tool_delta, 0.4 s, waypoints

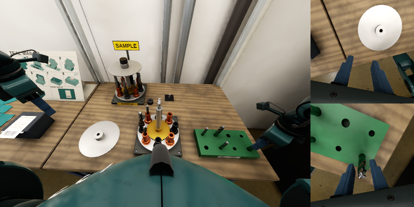R 401 398 166, 0 100 0, 85 0 52, 30. L -359 258 225, 1 100 0, 85 0 -53, 36. Base. Camera 488, 0 72 69, 100 0 0

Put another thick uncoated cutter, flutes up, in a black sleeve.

R500500500500500499471 L500500500
